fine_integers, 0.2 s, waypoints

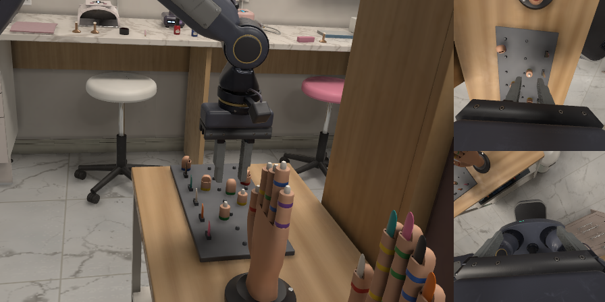R 287 -2 443, 0 0 -100, 0 -100 0, 110. L 456 436 104, 0 0 -100, -91 -41 0, 31. Camera 552 -333 493, -12 90 -41, 98 18 9
28696,-154,44332,31407,-3,-34,11000,45628,43556,10382,-26415,16993,23,3091

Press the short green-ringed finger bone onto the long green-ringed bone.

28698,-230,44325,31412,-2,-17,11000,45268,44456,7263,-26458,16923,-24,3091
